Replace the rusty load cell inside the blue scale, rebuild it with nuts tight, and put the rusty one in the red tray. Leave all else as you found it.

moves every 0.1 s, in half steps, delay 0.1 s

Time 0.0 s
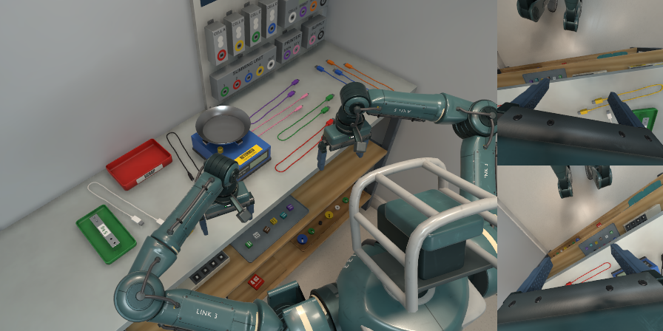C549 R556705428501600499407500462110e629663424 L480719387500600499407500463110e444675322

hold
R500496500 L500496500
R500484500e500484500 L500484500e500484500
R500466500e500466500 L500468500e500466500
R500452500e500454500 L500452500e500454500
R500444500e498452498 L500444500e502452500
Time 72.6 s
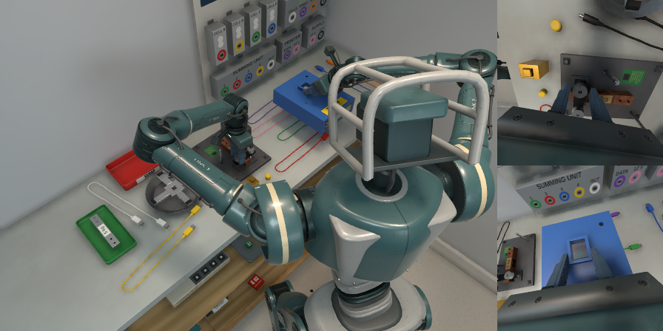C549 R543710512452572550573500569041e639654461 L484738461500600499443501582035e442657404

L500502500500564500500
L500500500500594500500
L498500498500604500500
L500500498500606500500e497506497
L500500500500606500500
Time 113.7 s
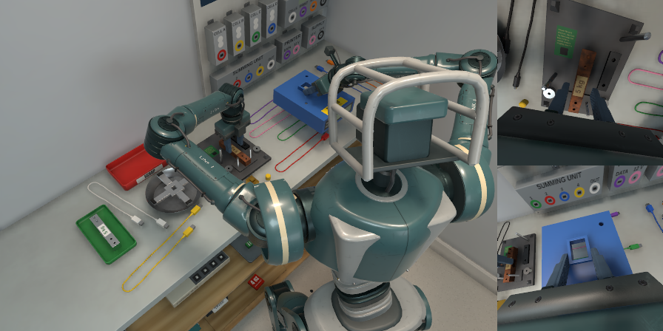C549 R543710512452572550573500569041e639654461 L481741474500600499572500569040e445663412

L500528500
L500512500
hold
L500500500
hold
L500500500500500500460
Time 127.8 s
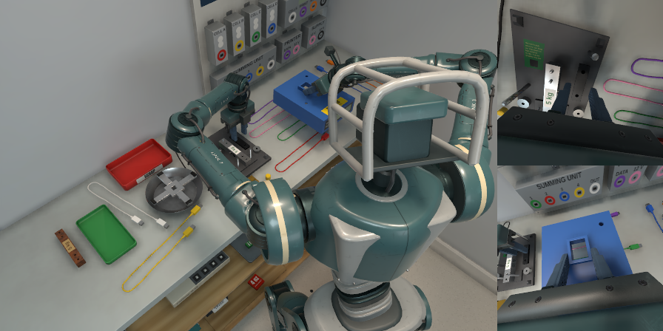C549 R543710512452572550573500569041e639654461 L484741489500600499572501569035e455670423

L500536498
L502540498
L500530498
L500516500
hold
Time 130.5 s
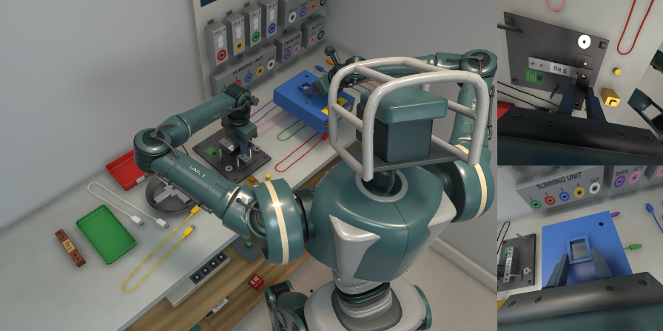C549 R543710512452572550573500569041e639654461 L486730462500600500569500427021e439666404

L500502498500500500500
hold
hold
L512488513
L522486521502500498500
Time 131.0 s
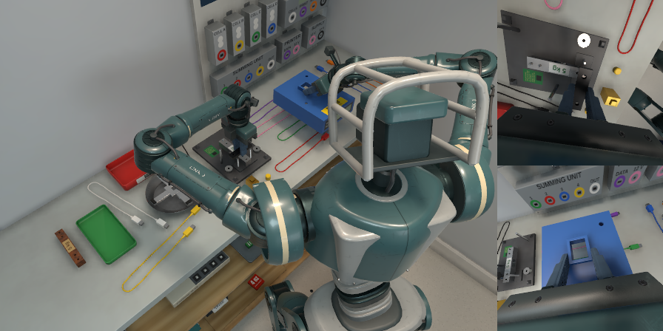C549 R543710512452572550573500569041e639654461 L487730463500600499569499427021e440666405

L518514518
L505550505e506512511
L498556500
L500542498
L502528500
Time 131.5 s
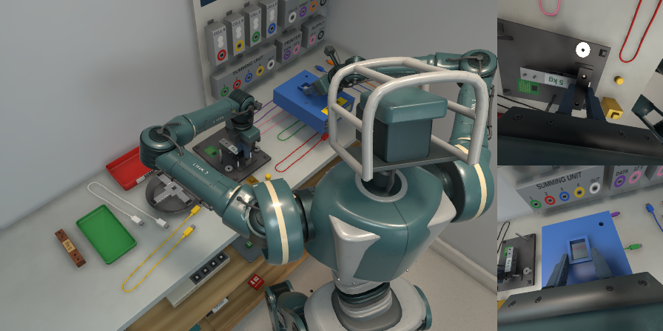C549 R543710512452572550573500569041e639654461 L489739465501600500569500427021e441668408

L500522498
L500514500
hold
hold
hold
L500506500500500500514
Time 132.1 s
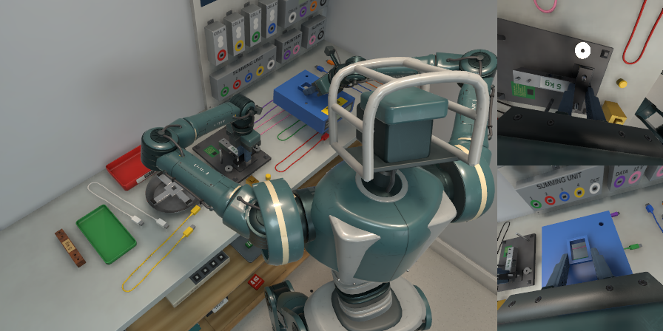C549 R543710512452572550573500569041e639654461 L489742465501600500569499427021e441669409

hold
hold
hold
L501492496
L501466496
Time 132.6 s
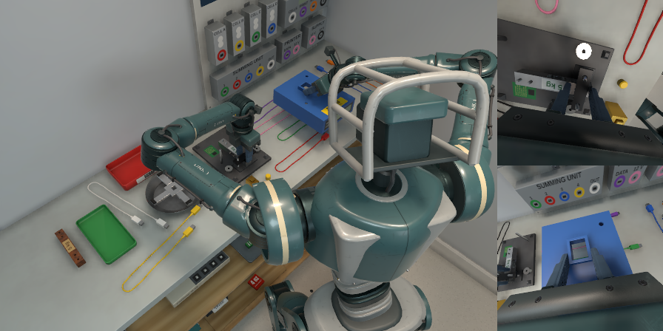C549 R543710512452572550573500569041e639654461 L489741465501600500569500427035e442669409

L480444487
L450440467500500502500
L436466457
L443508461
L462538475498500502500
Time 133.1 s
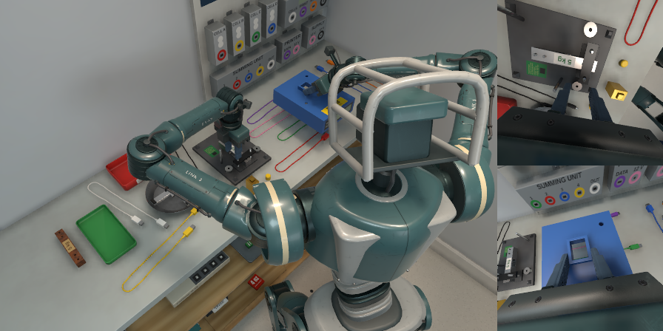C549 R543710512452572550573500569041e639654461 L478732458500600500569500427035e435667397

L484548490
L498538500
L502520500
L500506500
hold
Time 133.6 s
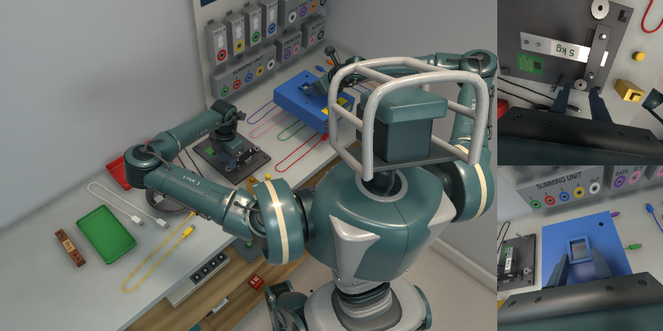C549 R543710512452572550573500569041e639654461 L476740457500600499569500427035e434670396

hold
hold
L500518498
L500536498500502500500e501506504
L500540498
L500528500
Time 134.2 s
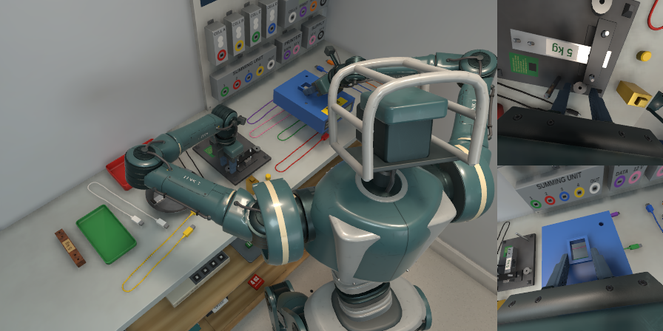C549 R543710512452572550573500569041e639654461 L476746456500600499568500427035e434672397

L500518500
hold
hold
L500500498
hold
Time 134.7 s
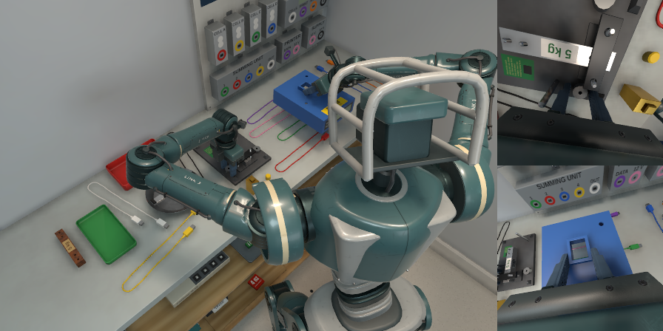C549 R543710512452572550573500569041e639654461 L476748456500600499568500427035e434673397

hold
L500500500500500500465
hold
hold
hold
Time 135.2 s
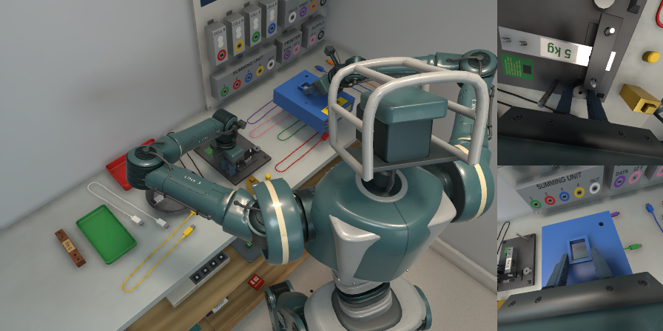C549 R543710512452572550573500569041e639654461 L476748456500600499568500427025e434673397

L500494500
L500472500
L500448500500494498500
L502440500500470498500
L504446501500444500500
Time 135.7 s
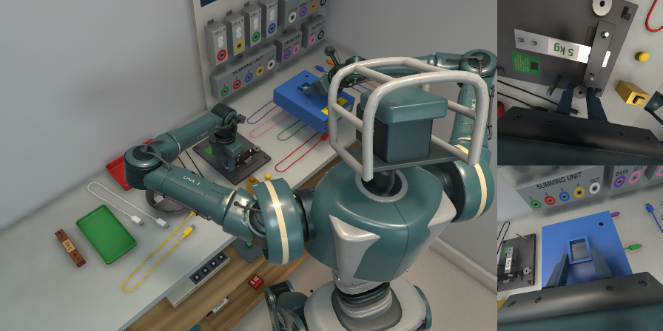C549 R543710512452572550573500569041e639654461 L476739456501600499574499433024e434670396

L507460504500420500500e504476501
L509472504500404500500
L511478506500396500500
L513480507500394500500
L513480507500394500500
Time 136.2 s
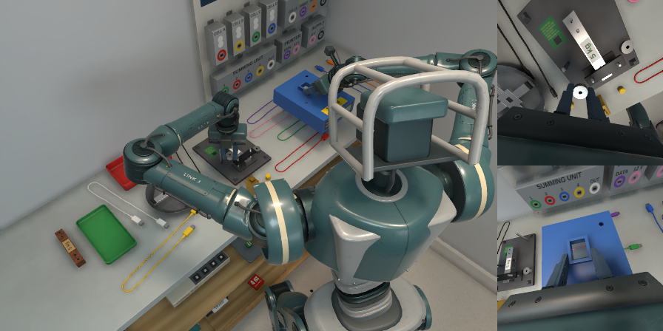C549 R543710512452572550573500569041e639654461 L478732457500600500600500502024e435666396

L513480507500394500500e508480508
L515482507500394500500e510478510
L517484508500394500500e512482513
L519490508500394500500e511488515
L519496508500394500500e511490515
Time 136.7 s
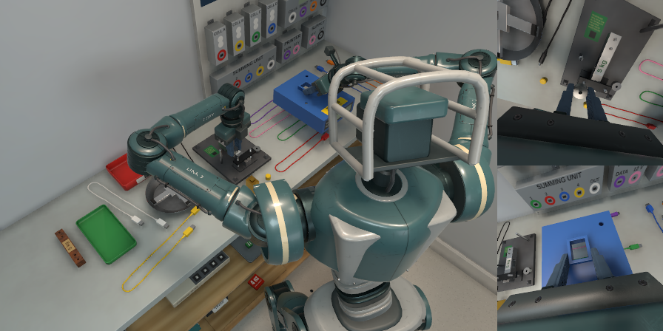C549 R543710512452572550573500569041e639654461 L482728459500600500556500583024e437662399

L515508505500396500500e510490512
L510516502500404500500e508494510
L504516501500426500500e503498505
L498512500500450500500
L498508500500474498500
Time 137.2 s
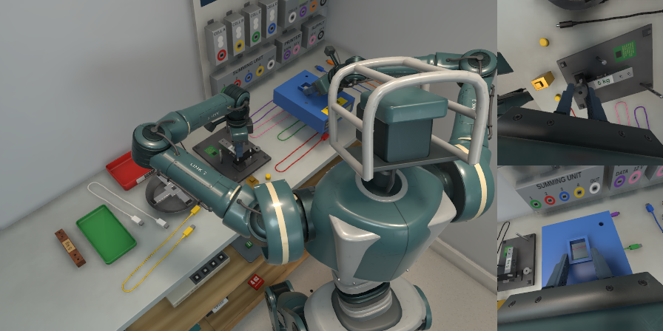C549 R543710512452572550573500569041e639654461 L485730460499600499478501598024e440660403

L500504500
L502502500
L502502500500500502500
hold
hold
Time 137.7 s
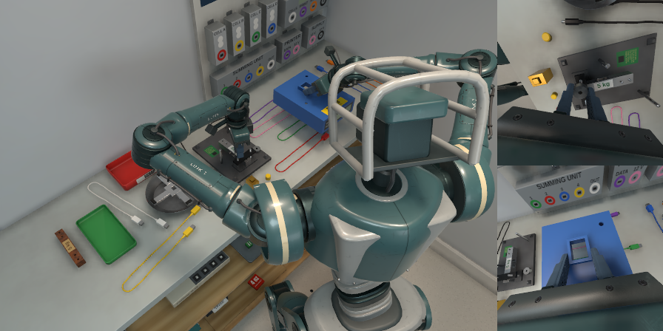C549 R543710512452572550573500569041e639654461 L485731461499600499471501596024e440661403

hold
L498514500500500498500
L496526499
L494530499
L498524500
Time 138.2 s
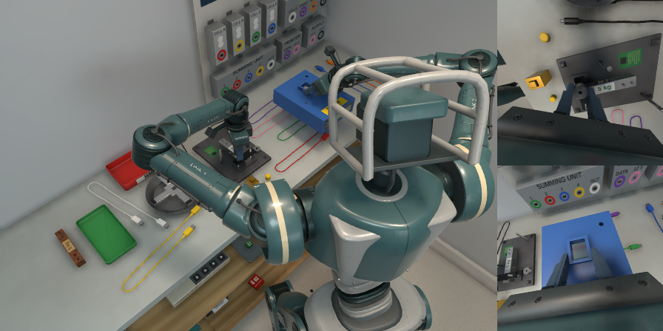C549 R543710512452572550573500569041e639654461 L484735460500600499471501596024e439663403

L500520500
L500518500
hold
L500506498
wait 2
L500506498500544500500
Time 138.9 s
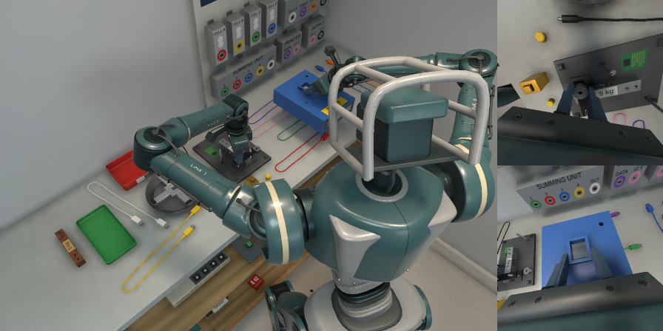C549 R543710512452572550573500569041e639654461 L484738460500600499471501596024e439664404

L500506498500588500500
L500506500500606500500e498506500
L500506500500608500500
L500506500500610500500
L500506500500610498500
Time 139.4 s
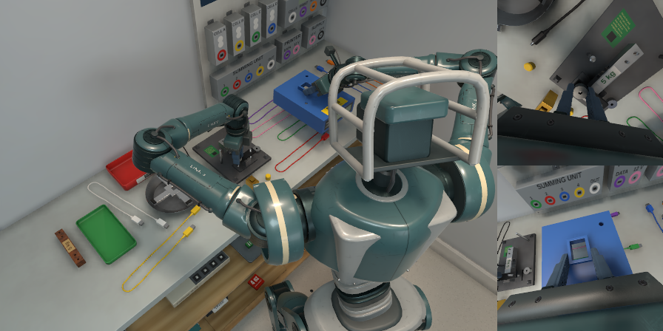C549 R543710512452572550573500569041e639654461 L484738460500600499539501592024e439665403

L500506500500608498500e500504500
L502504500500610500500
L502504502500608500500
L502504502500610500500
L502504502500612498500
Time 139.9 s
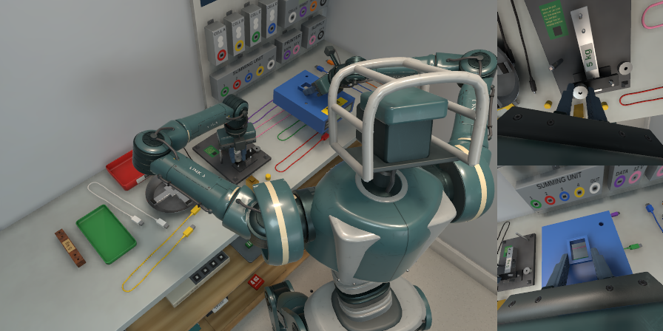C549 R543710512452572550573500569041e639654461 L484739460500600499600500510024e438667403

L502504500500610498500e500500500
L502504500500610500500
L504504501500610500500
L504504501500608498500
L504504501500610498500
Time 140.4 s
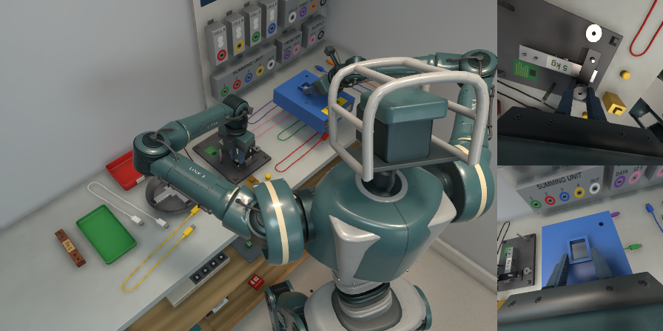C549 R543710512452572550573500569041e639654461 L484739460499600499570499429023e438668403

L504504501500610500500
L504502501500612500500e500500500
L504502499500608498500
L504502499500608500500
L504502499500610500500
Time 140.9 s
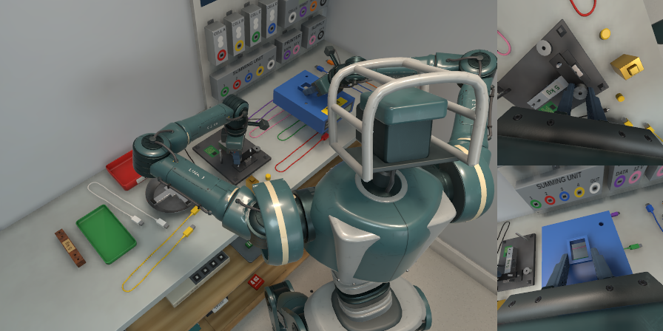C549 R543710512452572550573500569041e639655461 L484739460499600500471499404023e438669403

L504502499500612500500e500500500
L504502499498610500500
L504502499498610500500
L502502498500610500500
L502502498500610500500
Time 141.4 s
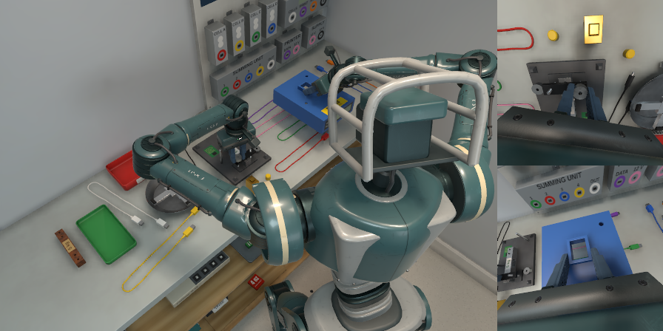C549 R543710512452572550573500569041e639655461 L484739461500600500407500463023e438670403

L502502498500610500500e502500502
L502502498500602500500
L502502498500566500500
hold
hold
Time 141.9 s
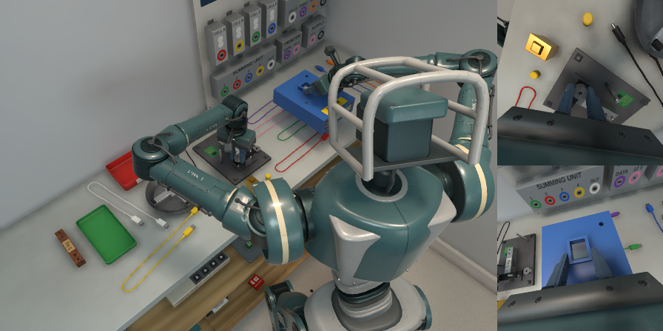C549 R543710512452572550573500569041e639654461 L484739461500600500412500547023e437671403

hold
L502502498500500500512
hold
hold
hold
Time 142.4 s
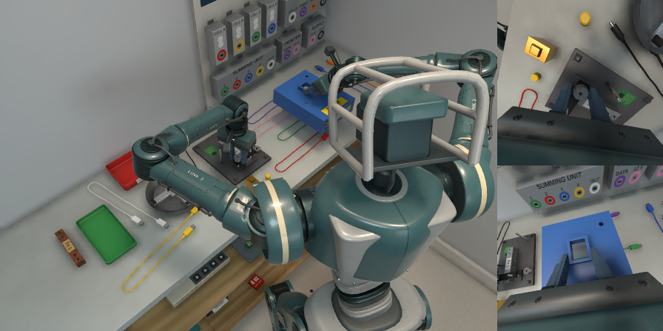C549 R543710512452572550573500569041e639654461 L484739460500600500412500548035e437671403

L500500500500476500500
L500500500500430500500
L500498500500398500500
L500498500500386500500e503490503
L500500500498384500500
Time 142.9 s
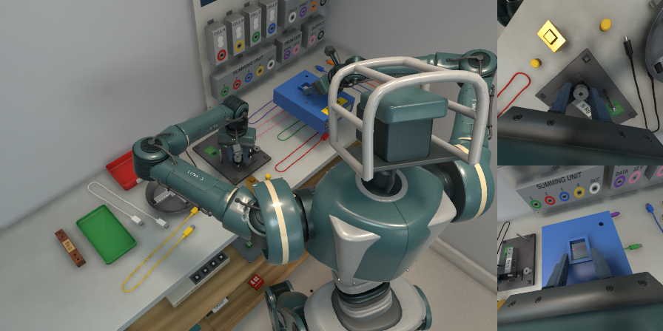C549 R543710512452572550573500569041e639654461 L484739460500600500400500508035e437671403

L500500500500384500500
L498500498500386500500
L498500498500388500500e502492500
L500500500500386500500
L500498500500384500500
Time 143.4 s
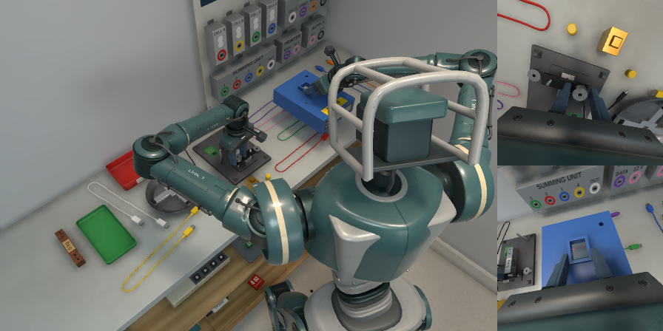C549 R543710512452572550573500569041e639655461 L484739460499600499451499413035e438669403

L500500500500384498500
L500500500500384500500
L500500500500384500500e502490500
L500500500500386500500
L500500500500386500500
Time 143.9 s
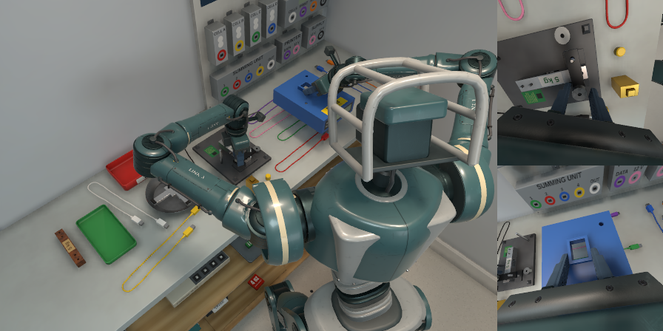C549 R543710512452572550573500569041e639654461 L484739460500600499551499414035e438668403

L500500500500384500500
L500500500500386500500e502490500
L500500500500384500500
L500500498500386500500
L500500500500384500500
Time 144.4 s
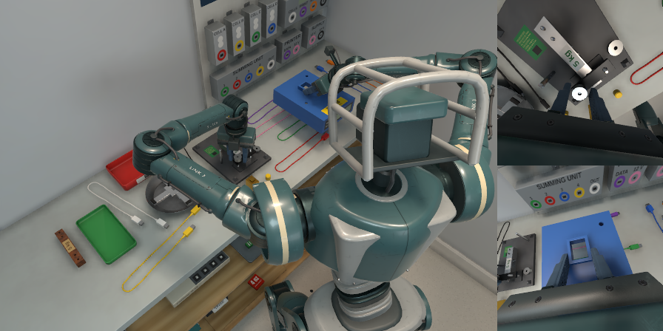C549 R543710512452572550573500569041e639654461 L484739460501600499600499501035e438667403

L500498500500386500500
L502498500500386500500e502490500
L500500500500388500500
L500500500500386500500
L500500500500410500500
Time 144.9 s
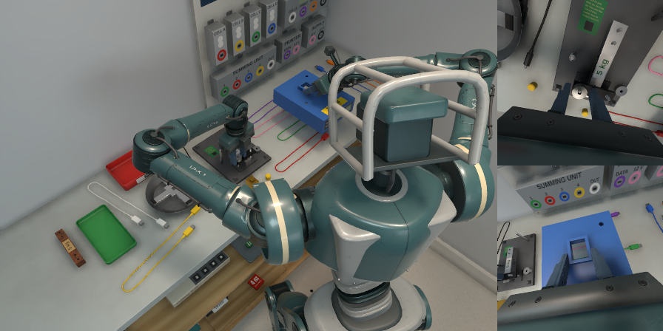C549 R543710512452572550573500569041e639654461 L484739460501600499558500581035e439665403

L500500500500456500500
L500500500500488500500
hold
hold
L500500500500500500465
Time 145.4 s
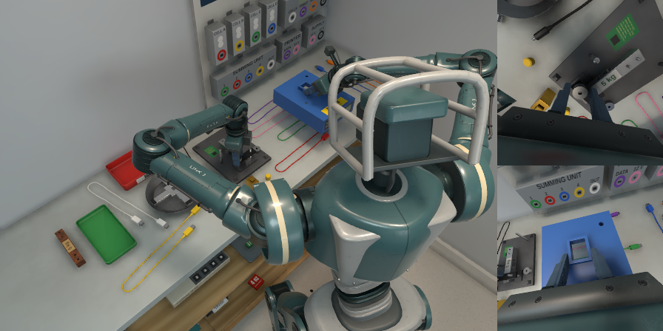C549 R543710512452572550573500569041e639654461 L484739460501600500521500598035e439665403

hold
hold
hold
hold
hold
L500500500500524500500
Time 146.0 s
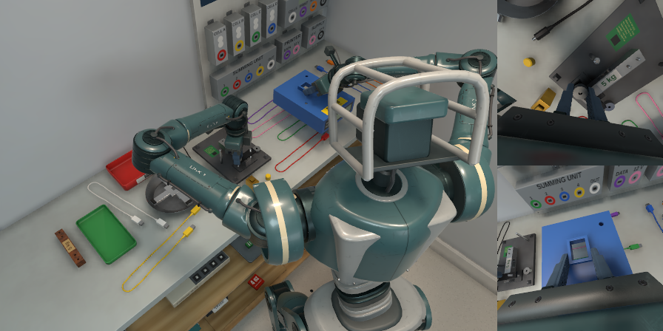C549 R543710512452572550573500569041e639654461 L484739460501600499521500598025e439665403

L500500500500564500500e500500500
L500500500502594500500
L500500500502606500500
L502500500502606500500e500502500
L502500502502604500500
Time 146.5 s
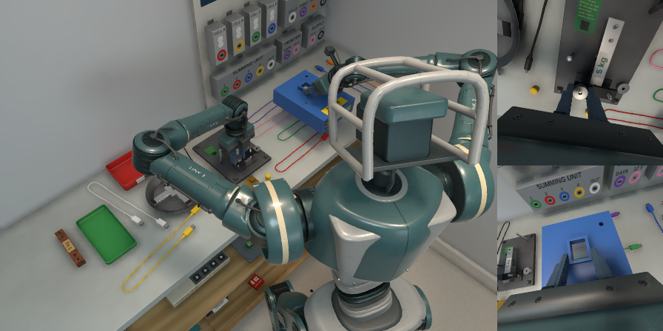C549 R543710512452572550573500569041e639654461 L484739460501600499578500563025e438666403

L502500502502606500500
L502500502502608500500
L502500502502606500500
L502500502502606500500e500500500
L503500503502606500500
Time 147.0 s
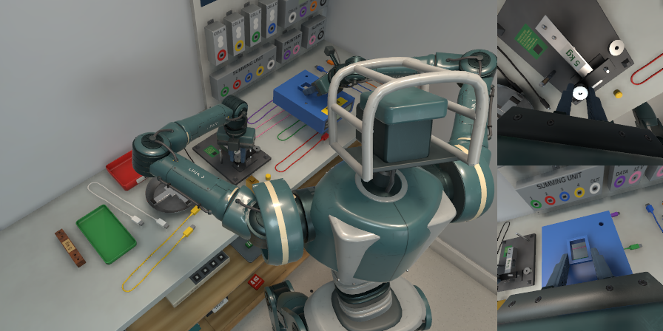C549 R543710512452572550573500569041e639654461 L484739460500600499596499472025e438668403

L503500503502608500500
L504500501502606498500
L504500501502606498500e498502498
L504500501502606498500
L506500501502608500500
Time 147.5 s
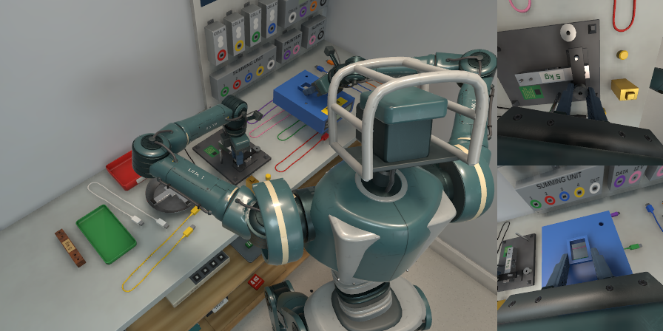C549 R543710512452572550573500569041e639654461 L483739460500600499523499403025e438669403

L506500501502606500500
L506500499502606498500
L504500499502608498500e498500498
L504500499500608498500
L504500499500606498500
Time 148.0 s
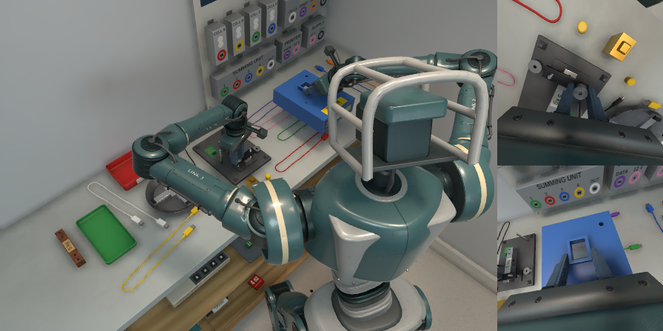C549 R543710513452572550573500569041e639654461 L484739461500600500433500426025e438670403

L504500499500606498500
L505502497500608498500
L505502497502608498500e498500498
L503502497502606500500
L503502497500606500500
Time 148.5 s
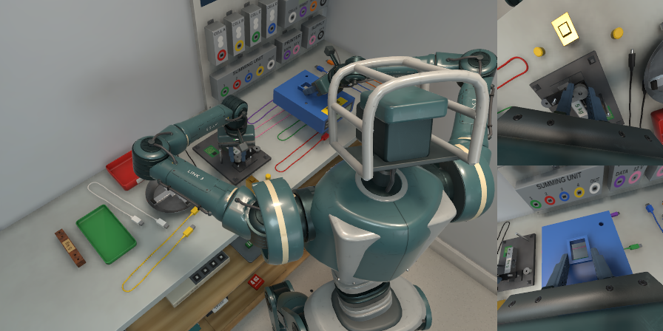C549 R543710512452572550573500569041e639654461 L484739461500600500401500512025e437671403

L503502497498584500500
L503502497498542500500
hold
hold
L502502498500500500510
